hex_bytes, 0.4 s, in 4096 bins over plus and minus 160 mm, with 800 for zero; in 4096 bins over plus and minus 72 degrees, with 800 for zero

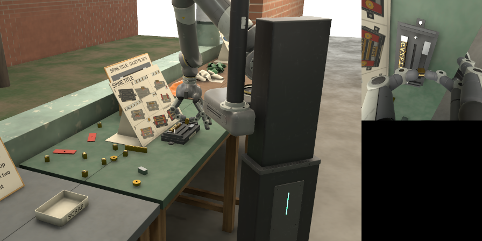R 30 585 1567, -4 100 0, 97 4 -24, 12, tips 0 -19 157, 30 94 177, 0 16 160, -30 95 176. Base. Camera 1462, 0 35 94, 100 0 0

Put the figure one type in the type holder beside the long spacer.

8F98398C28087FD8FFFFF800800800800800800800800800800800800800800800
